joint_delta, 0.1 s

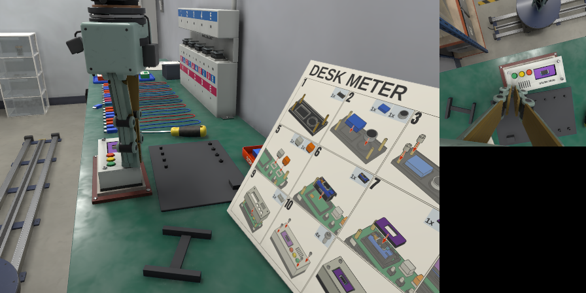R joints -17 42 103 0 35 168, 772 224 80, 0 0 -100, -48 88 0, 8. Torso joints 146. Base. Camera 1214 -178 346, -48 79 -40, 85 52 1

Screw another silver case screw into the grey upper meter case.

R500500500500500500507
